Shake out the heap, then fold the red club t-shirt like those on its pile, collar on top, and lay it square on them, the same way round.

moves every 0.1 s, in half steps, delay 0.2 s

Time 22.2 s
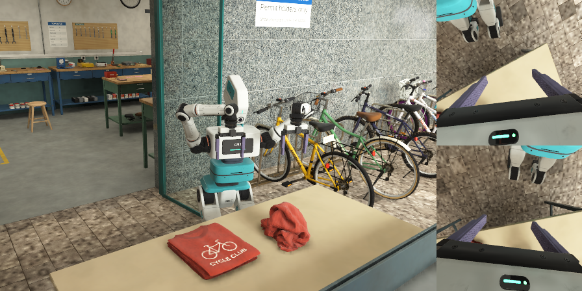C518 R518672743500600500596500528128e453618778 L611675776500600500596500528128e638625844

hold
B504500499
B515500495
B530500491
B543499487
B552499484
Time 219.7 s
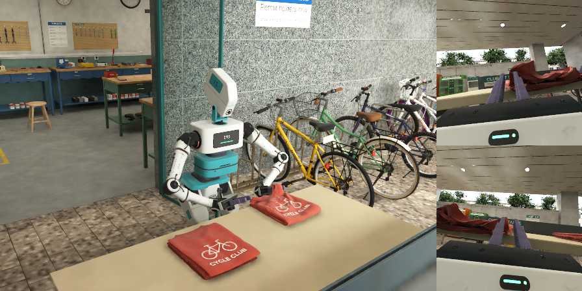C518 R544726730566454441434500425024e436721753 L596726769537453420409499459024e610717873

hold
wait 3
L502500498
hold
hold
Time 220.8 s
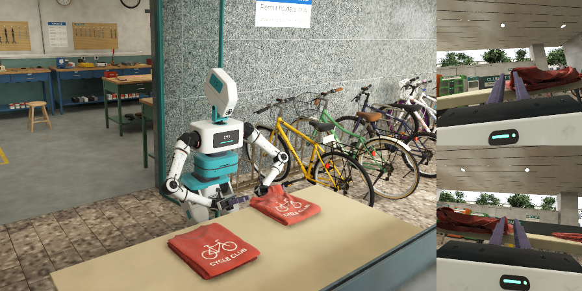C518 R542726731566454441434501425024e435721754 L596726771537453420409499459024e610717874

R484480504527494504500 L490510532509500521500
R486478504529494504500 L490508530509498521500
R490478503529494504500 L491506521507498521500
R494482503529492504500 L492504515501502522500
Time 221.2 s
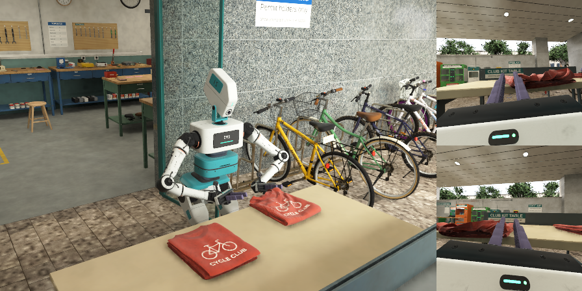C518 R539722732570467436437512424024e428716751 L594727777543464417410490458024e611716879

R498482500531494504500 L492502513495502523500
R502482498531496502500 L491502509493502523500
R504482497530498498500 L491502507493502523500
R507482495530500498500 L493502507493502523500
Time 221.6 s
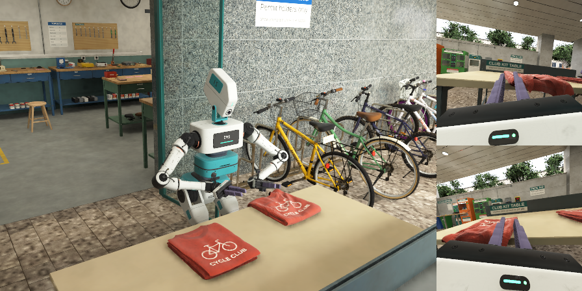C518 R538718732574485434439529426024e422709750 L592728780548472417413474459024e611716882

R509482495530500500500 L493502507493502523500
R513484494530500500500 L491502505493502521500e497504496
R515484492530500498500 L490500503495502521500
R517486492532500498500 L492502503495502523500
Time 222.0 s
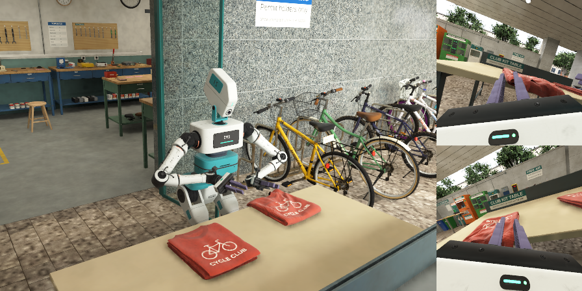C518 R540714731574500433440545434024e421706748 L590728782551476418418457462024e610718883

R517486494532500498500 L492502503493502523500
R517488492530500500500 L492502503493502523500
R519490491530498500500 L490502501493502523500
R519494493532498498500 L490502501493502521500
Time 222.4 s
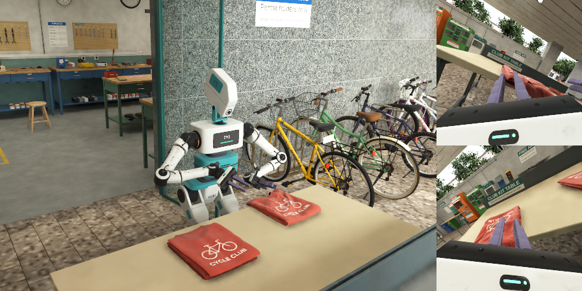C518 R544710730574515434441561447024e424703745 L589729782554481418427442465024e609719882

R519496493532500498500 L492502501495502521500
R519498491531504502500e528480482 L492502499495504523500
R519502491529506504500 L492502499493504523500
R521502491529508504500 L494502501491500523500
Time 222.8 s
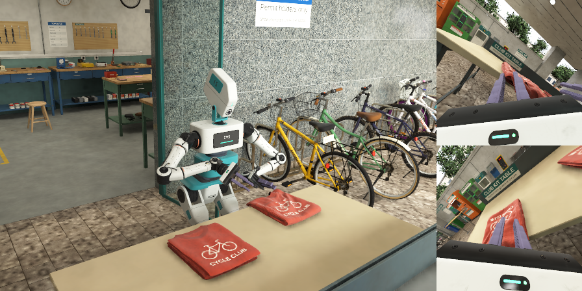C518 R548709728574529440442572463024e428699742 L586729783555487418437428470024e607721883

R523504491529510504500 L494500499491500521500
R525502493529510504500 L494500499491500521500e495506491
R525502493529510504500 L494502499491498521500
R527502492529510504500 L494500499491498521500
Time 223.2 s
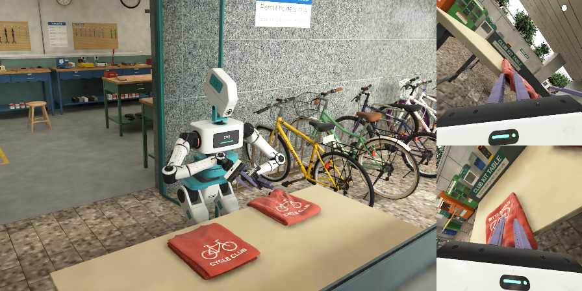C518 R553710726569545443437576484024e437696738 L585730782556491418451417475024e606722883

R529504492529510504500 L492500499491500521500
R529504492529510504500 L492502499491500521500
R529502492529512504500 L494502497491500521500
R531504494529510504500 L494502497491498521500
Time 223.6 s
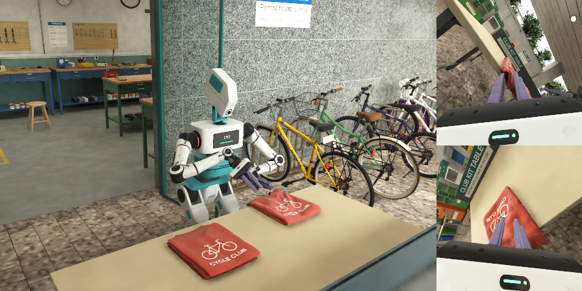C518 R559710724563559450434575506024e447695736 L583730782558495419466408481024e604724881

R531504494527510506500 L492502497491498521500
R529512492526510511500 L492500497491500521500
R531520492526510513500 L494500497489500522500
R531528490524512515500 L492502497489498522500e493506493
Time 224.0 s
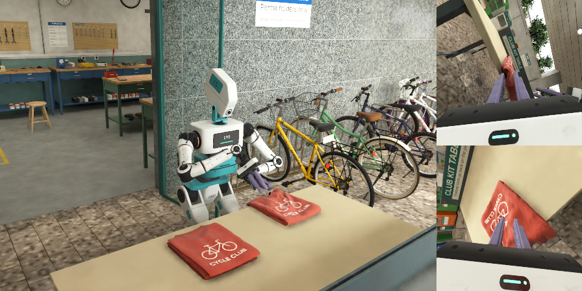C518 R566711723556572459432568527024e459692736 L582730782559499420482402488024e602727881

R531534492522512515500 L491502495491498521500
R525530495518508512500 L495502495494500517500
R516522496511504509500 L498502498495500511500
R508510497505502503500
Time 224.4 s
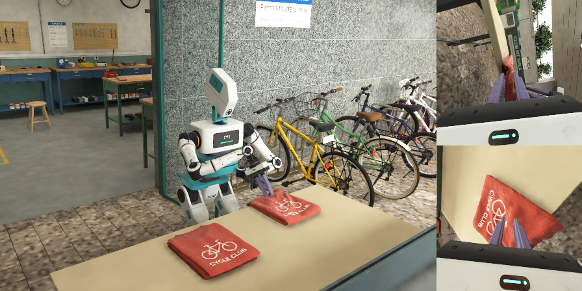C518 R572717721546583469429555543024e472690737 L580730781560502420496400495024e600728879

hold
hold
R500500500
R498500500500502498540 L500500500500500500540
R493492505497504494540 L498500498500500500540
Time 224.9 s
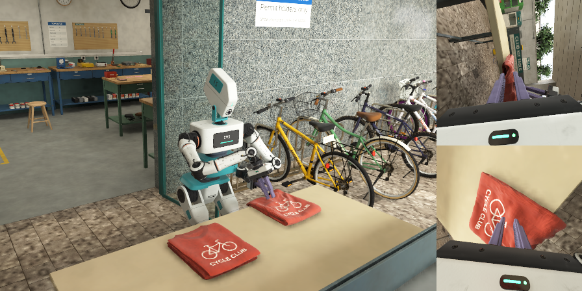C518 R574720720542586472428550547024e476689739 L580731781560503420501400497024e600729880

R485482510492506489540 L498500498500502500540
R474474516488508485540 L500500498498502500540
R468472520485510482540 L500500498498500500539
R465480525485510478533
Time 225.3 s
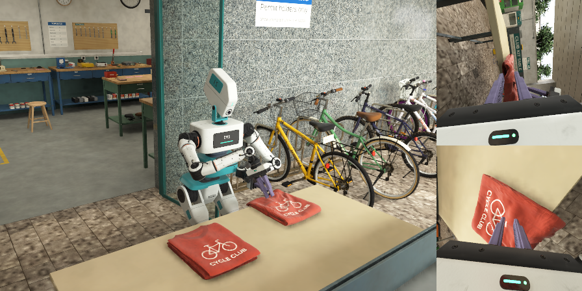C518 R573718722545584469431555548025e473690738 L580731780560503420501400497040e600729880

R462490529485510478500
R460492532483510480500 L500502500
R460494534481508480500
R459496538481508480500 L500502498
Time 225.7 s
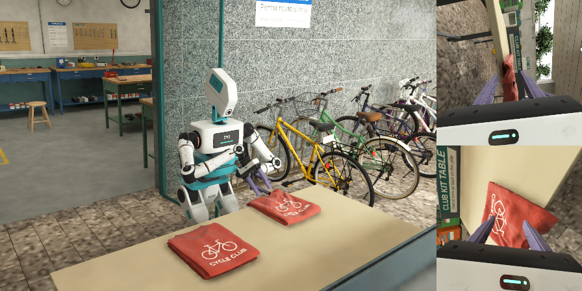C518 R565713727555571456445570545080e462695737 L580731780559503420501400498067e599729880

R459494538483510482500
R461494538483508482500
R460496536481508480500 L500502500498500500500
R458502534481510480500
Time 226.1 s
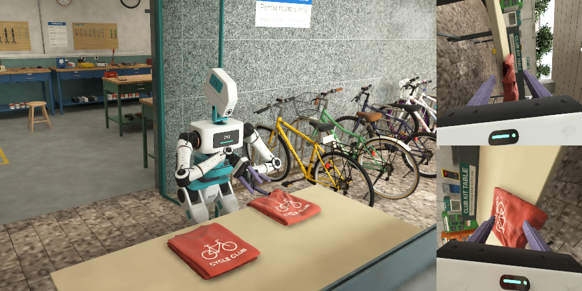C518 R557712734560557444458582538080e454701739 L580731780559503420501400498079e599729879

R460510534479510483500 L500502498
R462522531479512483500 L500502498500500498500
R466532529479512483500
R473538524479510483500e483538526 L500502500
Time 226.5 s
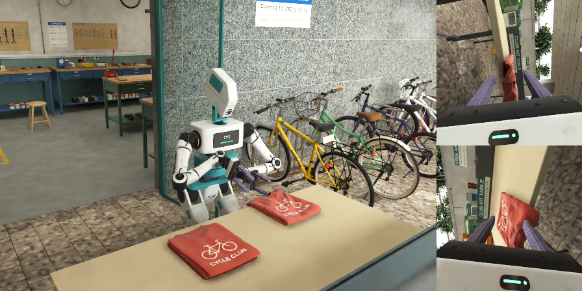C518 R547712743563536432475593527080e449709742 L580731780559502420501400499079e599729879

R480544515479508483500e483532526
R487552508479508483500e485532526 L500502498498500500500
R493556505480506485500
R497548505482504488500
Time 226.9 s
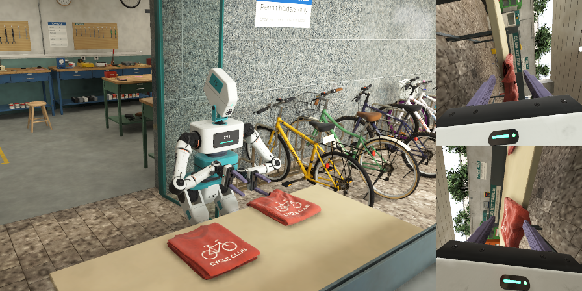C518 R540721749561517423490599513080e445718749 L580732779559501420501400499079e599729879

R498534502489502491500 L498502500
R500518500
L500500500500500498500
R500500500500500500500
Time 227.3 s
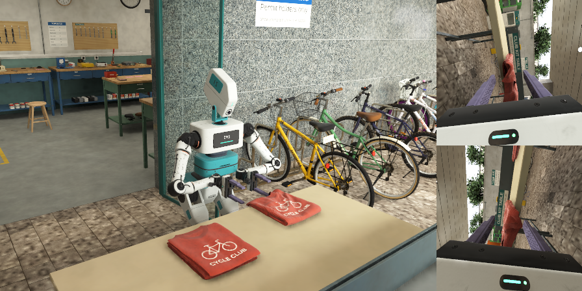C518 R539731750560500420500600501080e444723754 L579732779559501420501400500079e599729879

hold
hold
R503506494496500499500 L505502495498500500500
R504512487491500495500 L513502490498500498500
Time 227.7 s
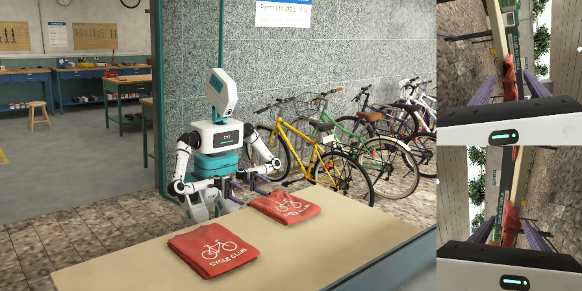C518 R539732750560500420501600500080e443723754 L579732779559500420500400500079e599729879

R507514481489500493500 L518502485495500497500
R511514474487500492500 L522504483494500497500
R513512474486500490500 L523504479493500495500
R513508474486500490500 L523502477493500495500
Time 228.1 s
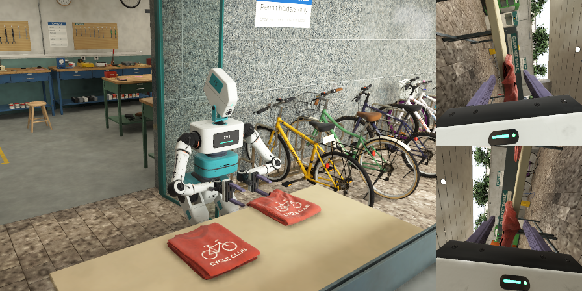C518 R540734747559494420504600495080e443724754 L582732777559498420499400502079e600729879

R514502472487500492500e515496494 L523498477493500495500
R516500472489500491500 L523498475493500495500
R517498474489500493500 L523498475494500497500e508492483
R517494474491500493500 L521498475495500497500
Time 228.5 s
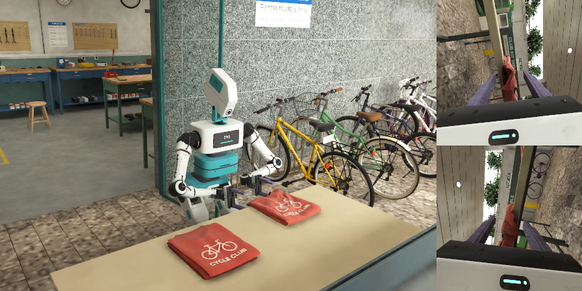C518 R543736742558482421511598485080e446724754 L586733773559492420495400507079e601728878

R517488476 L519494475
R517480477 L517492477
R513474480505500503500 L514486482
R512474484507500507500 L510484486503500504500
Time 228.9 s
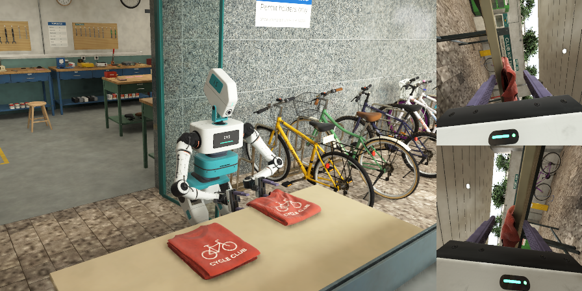C518 R547735735557472423516596478080e449723753 L592732767559486421492401511079e602726874

R511474488511500509500 L507480491507500505500
R507472489515500510500 L505478493509500505500
R505474491518500514500e493474481 L505478493509500505500
R507478491516500514500e500474482 L505480493509500507500
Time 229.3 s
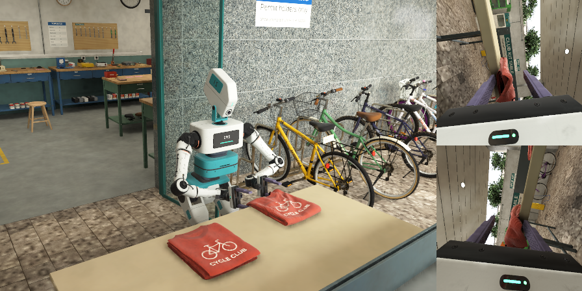C518 R550729731558479421512598483080e448720750 L594728763559489420494401509079e603725873

R505484493514500510500 L503484495507500507500
R503490495509500505500 L502488498505502503500
R502496498504500501500
hold
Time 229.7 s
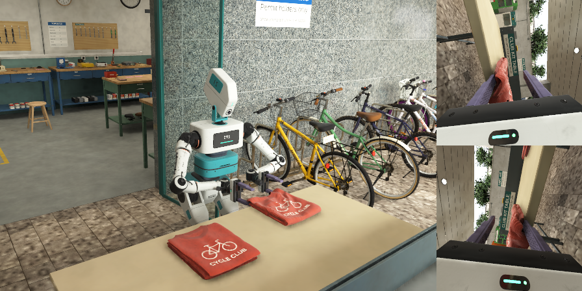C518 R551724730559495420503600495080e447715746 L595724762560497420499400502079e605722872

hold
hold
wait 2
R500496500500500502500 L500498500500498502500
R502494500503500504500 L500496498502498502500
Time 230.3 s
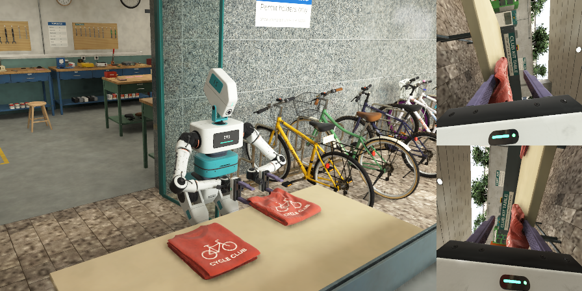C518 R551724729559497420502600497080e447714746 L595723762559498419499400501079e606722872

R502492498505500503500 L500494498505500503500
R502492498506500503500 L502494498505500503500
R505496493506500503500 L503494495505498503500
R509498489505500503500 L507496491505498503500
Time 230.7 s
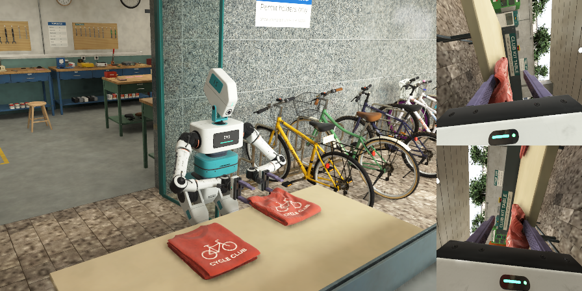C518 R551723729559499420500600499080e447713745 L595723762560500420500400500079e606722871

R510498486505500503500 L510498486505500503500
R512498484505500503500 L512500484
R512500482 L512500484502500502500
R512502484502500502500 L512500484502500502500
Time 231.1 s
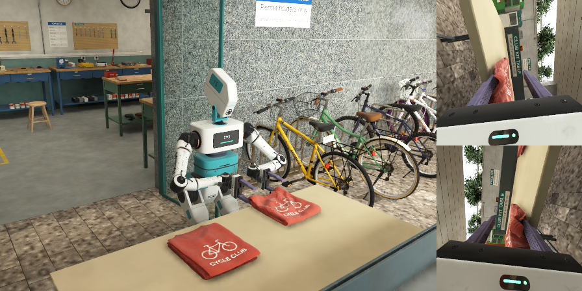C518 R553722727559504420497600503080e448712744 L597722760560505420503400496079e606721870

R509500489 L510500486
R507500491 L507500491e505492493
L503500495
hold
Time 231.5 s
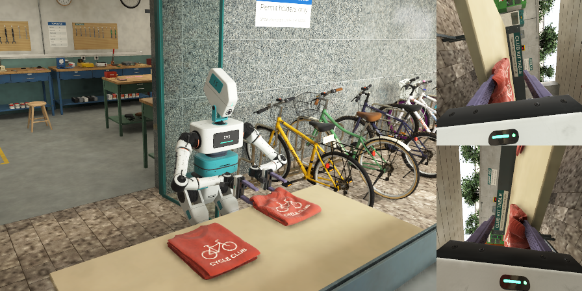C518 R555722724559507420496600505080e449711744 L599722757560507420504400495079e607720868

hold
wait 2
R500500500500500500460 L500500500500500502460
hold
L500500500500500500500
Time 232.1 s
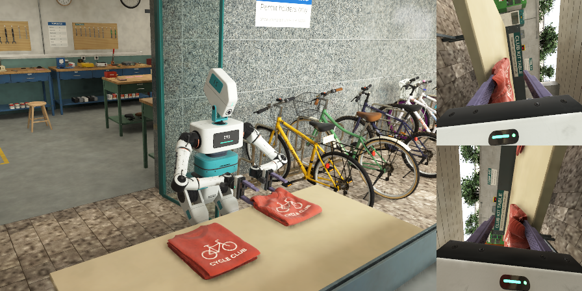C518 R556722723559507420496600505080e449711744 L600722756560507420504400495079e607719867

hold
hold
hold
R500502500 L500502500
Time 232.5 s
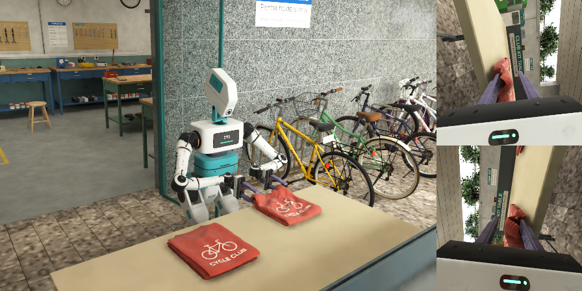C518 R556722723559507420496600505049e449711744 L600722756560507420505400495040e607719867

R498506502 L500506502
R497510505 L498510502
R497514505 L497514505
R497516505 L495516505
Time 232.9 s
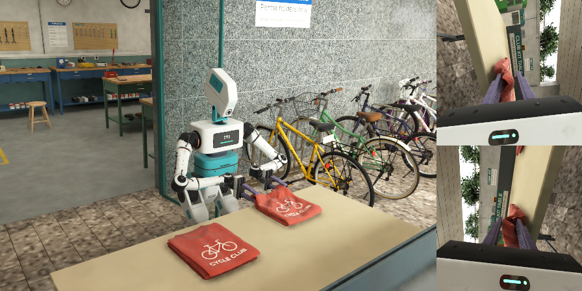C518 R556722723559507420496600505040e449711744 L600722756560507420505400495039e607719868

R497516506 L495516505
R497514505 L497514505
hold
hold
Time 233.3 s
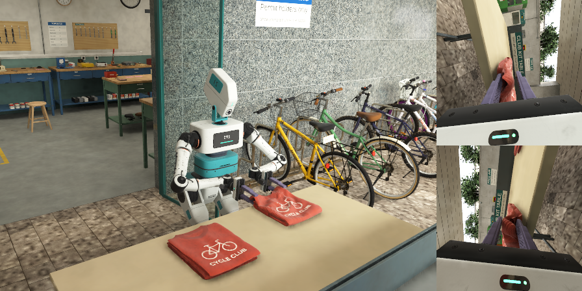C518 R555725724559506420496600505040e448713745 L599725757560507420505400495039e606721869

hold
R500500500500500500460 L498500500500500500460
hold
hold
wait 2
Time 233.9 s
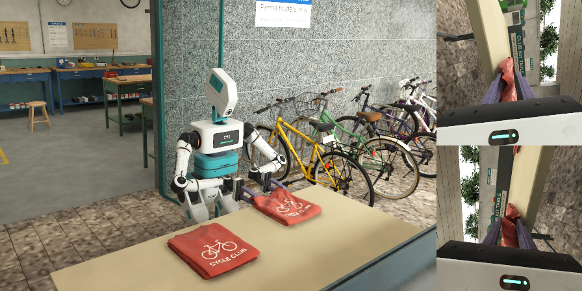C518 R555726725559506420496600505040e448713745 L598727757560507420505400495039e606721869

hold
hold
R500502500
R500504500 L502502500
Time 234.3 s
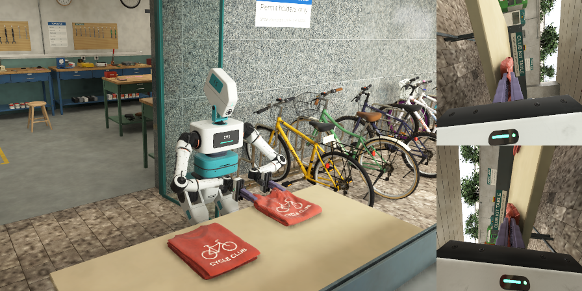C518 R555726725559506420496600505007e448713745 L598727757560507420505400495007e606721869

R500506500e501496496 L502506500
R500508500 L500510500
R500508500 L500510500
R500508500 L500508500
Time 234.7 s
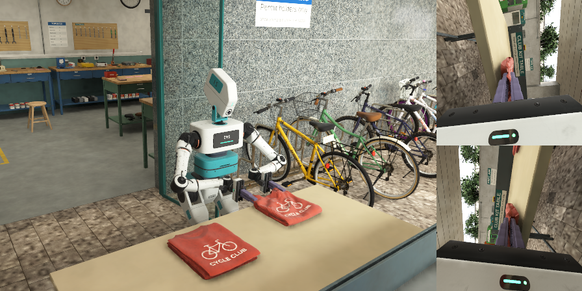C518 R555727725559506420496600505007e448713745 L599728757560507420505400495007e606721869

R500506500 L500506500
R500504500 L500504500
hold
hold
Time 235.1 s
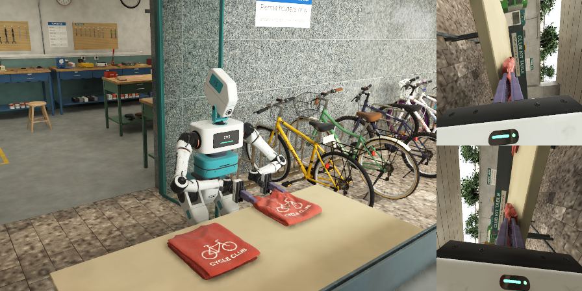C518 R555729725559506420496600505007e448713745 L599729757560507420505400495007e605722869

hold
R497492506502500502500 L497490506502500502500
R493482511505498503500 L491480511504500501500
R491470511507498505500 L491468511506502503500
R491462509509500507500 L493462511509502505500
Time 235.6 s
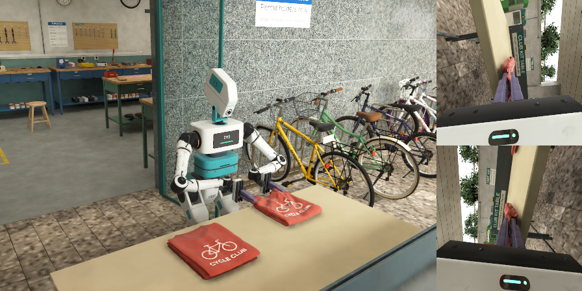C518 R554728725559507420496600506007e448713745 L598729758560508420505400494007e606722870

R495458507509502509500 L497456506509500507500e512480484
R498456502509502509500 L498454502509498507500e511478476
R500456500511500507500 L498456500509498509500
R500456500511500507500 L500456500511500509500
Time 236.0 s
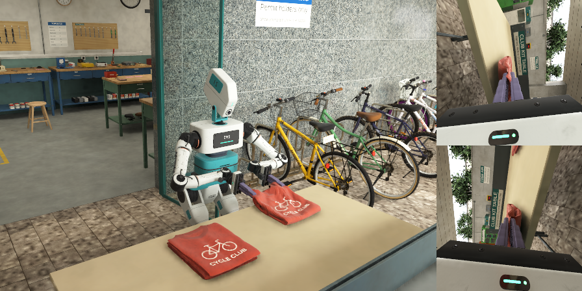C518 R553719728559516421490599513007e448710743 L597719760559516421509401487007e608718868

R501456496509500507500 L503456495511500507500
R505458493509500507500 L505458493509500507500
R505468493509500507500 L503468494507500507500
R503478495e513478490 L503478495505500505500
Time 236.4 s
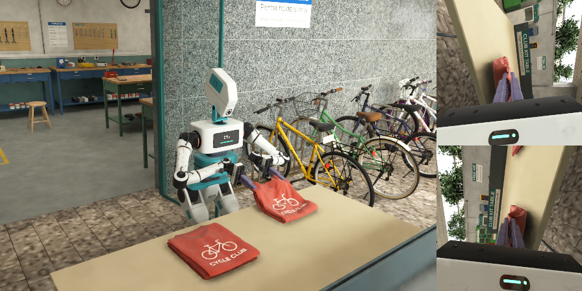C518 R553711727558524422485597519007e451704740 L597711760558524422514403480007e610714863

R502488498502500502500 L502488498502500502500
hold
L500498500
hold
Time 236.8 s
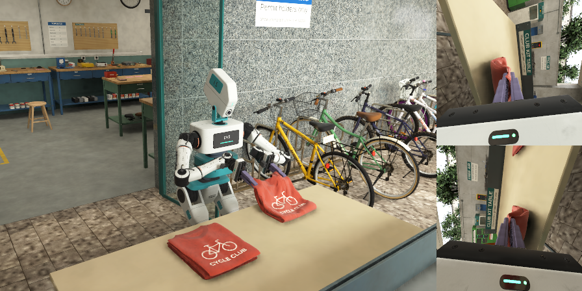C518 R554705726557530424482596524007e453700738 L597705759557529423518404476007e611711859

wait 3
R505488493505500503500 L505490493505500503500
R510476486507500505500 L510476486507500505500
R517466479509500507500 L515466478509500507500
R521460473511500507500 L521460473511500509500
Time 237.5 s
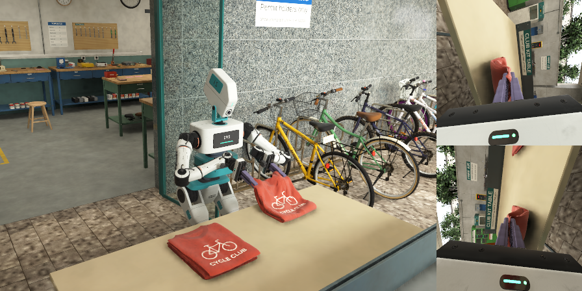C518 R554704726557531424481595525007e454699738 L598704758557530424518405476007e611711858

R522458469511500509500 L524458470513500508500
R524460466511500509500 L524460466511500509500
R525462464511500509500 L525464464511500509500
R527466464511500509500 L527466464511500509500e502456467
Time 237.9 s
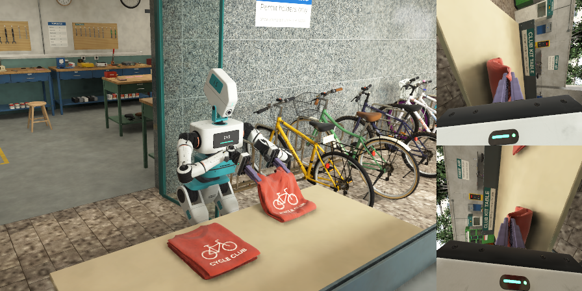C518 R558696720555540426476592532007e459692736 L602696752555540426524408468007e611704850

R527468462511500509500 L529468462511500509500
R529470460511500507500 L531470461511500509500
R531472459511500507500 L531472459511500509500
R533474459511500509500 L531474457509500509500
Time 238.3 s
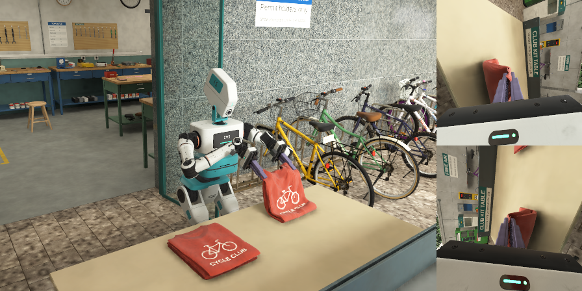C518 R564689712551550430470587540007e465685735 L609688744552550431530413460007e611694842

R533478457509500507500 L533478457509500507500
R532480455507500505500 L533480457507500505500
R532482455507500505500 L532482455507500505500
R533484457507500505500 L532484455507500505500
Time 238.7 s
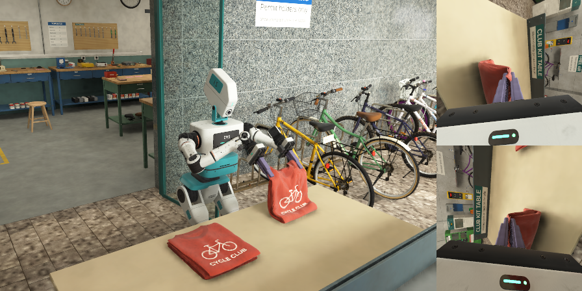C518 R572683702548559435465581547007e473678736 L616683735549559435535419453007e609686835

R525488464505500503500 L525488464505502503500
R517492476502500502500 L519492477502500502500
R509496489 L509496489502500502500
hold
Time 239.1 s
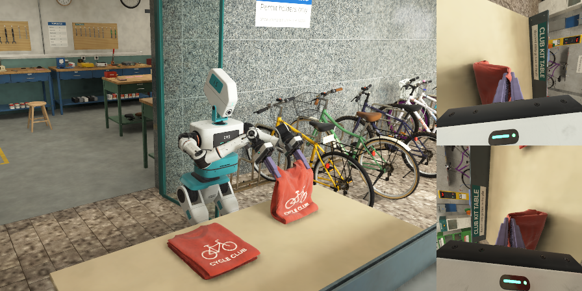C518 R578680693546564438462577551007e481672738 L622680726546564438538423449007e605678828

L500500500
hold
hold
hold
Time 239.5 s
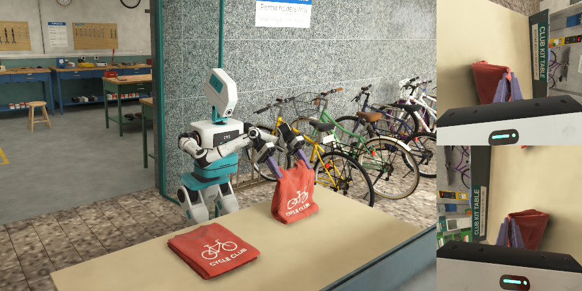C518 R580679692546564438462577551007e483671738 L623679724545565439538424448007e604677827

R500500500502500502500
hold
hold
hold
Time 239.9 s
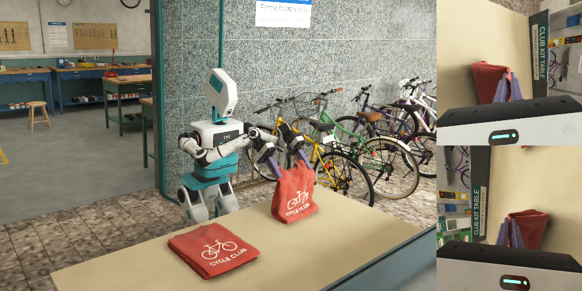C518 R579679691545564438461576552007e483671738 L623679724545565439538424448007e604677827

hold
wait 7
R498494500e496492499 L500494500e500494502
R498484500e496482499 L500484500e500484502
R500472500e498470498 L500470502e500472500
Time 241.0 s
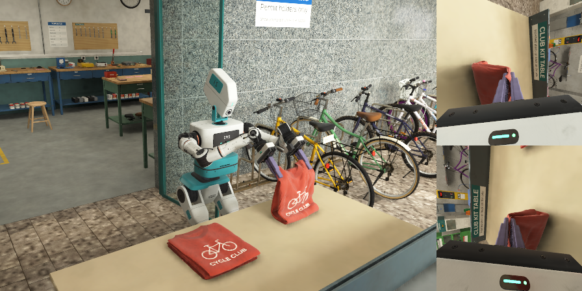C518 R580679691545565439461576552007e483671739 L623679724545565439538424448007e604677827

R500460500500500500500e500462500 L500460502e500462500
R500448500e502454502 L500448500e498452498
R500450500e502454500 L498450500e498454498
R500456500e500456500 L500456500e500456500
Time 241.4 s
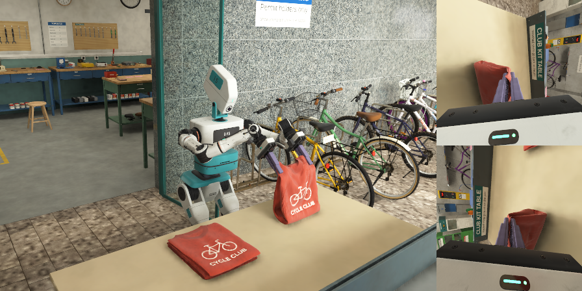C518 R579672691546564439461576552007e483665738 L624672724545565439538424448007e604671827

R500466500e500464500 L500466500e500464502
R500462500e500462500 L500462500e500462502
R500458502e500458500 L500458500e500458502
R500456502e500456500 L500456500e500456502
